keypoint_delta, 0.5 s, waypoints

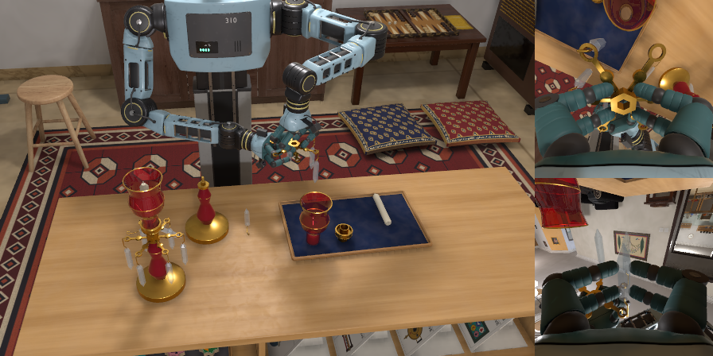R 86 914 1265, 90 0 -43, 43 0 90, 10, tips 19 -13 108, 19 13 109, -19 13 109, -19 -13 108. L 79 856 1204, -3 100 -1, -80 -3 -60, 21, tips 19 18 109, 19 -19 108, -19 -19 109, -19 18 109. Base. Camera 1118, 0 62 78, 100 -1 0

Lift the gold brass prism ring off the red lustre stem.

R500500500504499509496499491t500502498i500497498m500496497r500503498 L497499500512500510489499491t500491494i500513492m500513491r500489493 B500500500
